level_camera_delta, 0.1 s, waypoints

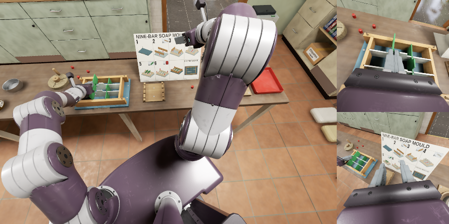R 59 379 569, -51 57 64, 78 0 62, 40. L -472 652 536, -6 55 83, 100 0 7, 3. Base. Camera 770, 0 88 47, 100 0 0

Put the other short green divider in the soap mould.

R500500501 L500511500500500500497 B500500500
